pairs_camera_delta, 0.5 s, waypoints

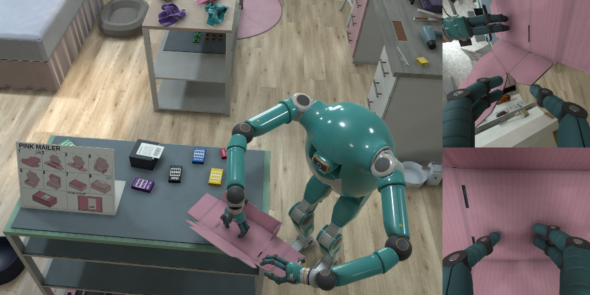R 54 343 1872, 0 69 72, 82 41 -40, 50, tips 0 -34 145, 12 33 146, -12 33 146. L 171 458 1699, -84 -3 54, 23 88 41, 41, tips 0 30 146, 12 -28 147, -12 -28 146. Base. Camera 2467, 0 -68 -73

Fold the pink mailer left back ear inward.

R: position x=-1 y=+7 z=+11 rotation rx=+0.1 ry=+0.6 rz=-0.5 grip=+3 thumb thumb_x=+0 thumb_y=-5 thumb_z=+2 index index_x=+0 index_y=+0 index_z=+0 middle middle_x=+0 middle_y=+0 middle_z=+0 | L: position x=-15 y=-69 z=+30 rotation rx=-0.4 ry=+0.4 rz=+0.1 grip=-2 thumb thumb_x=+0 thumb_y=+0 thumb_z=-1 index index_x=+0 index_y=+0 index_z=-1 middle middle_x=+0 middle_y=+1 middle_z=+0 | base forward=+0 left=+0 turn_left=+0.0
